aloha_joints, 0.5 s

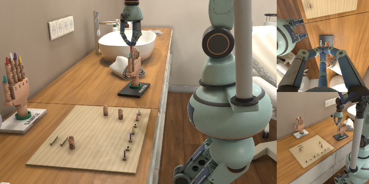R joints 6 -10 122 2 60 33, 316 -29 261, 1 2 -100, 76 -65 0, 0, tips 0 -9 146, 7 4 146, -5 3 146. Torso joints 272. Base. Camera 150 1108 482, 12 -93 -36, -99 -12 -1
[0.108, -0.178, 2.133, 0.039, 1.039, 0.576, 0.00, 0.000, -0.009, 0.146, 0.007, 0.004, 0.146, -0.005, 0.003, 0.146, 0.272, 0.000, 0.000, 0.000]

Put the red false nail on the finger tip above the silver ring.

[0.343, -0.125, 2.023, 0.058, 1.109, 0.354, 0.00, 0.000, -0.002, 0.143, -0.001, -0.005, 0.140, -0.002, 0.001, 0.144, 0.272, 0.000, 0.000, 0.000]
